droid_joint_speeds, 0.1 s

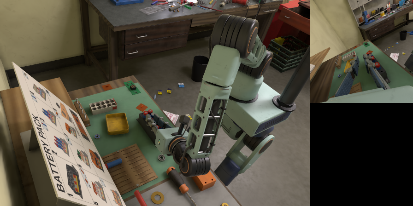R joints -19 51 10 109 -57 90 -4, 400 -54 126, -12 -94 -31, -97 18 -15, 20. Torso joints 371. Base. Camera 790 469 795, -44 -60 -67, -85 51 11

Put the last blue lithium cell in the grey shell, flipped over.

[0.37, -0.24, 0.07, -0.31, 0.42, -0.50, 0.22, 0.85, 0.000, 0.000, 0.000, 0.00]
